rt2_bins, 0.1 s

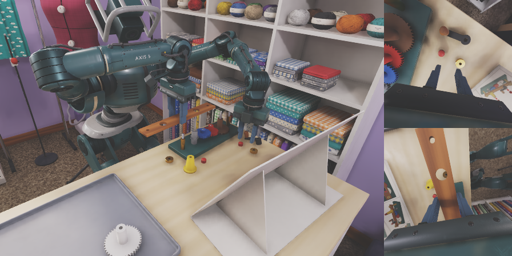R 398 -98 160, 0 1 -100, -99 13 0, 41. L 556 96 59, 0 -2 -100, 100 9 0, 35. Base. Camera 843 -605 520, -52 69 -51, 78 62 4

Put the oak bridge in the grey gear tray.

0 127 109 125 128 128 128 183 112 121 133 128 128 122 174 128 128 128
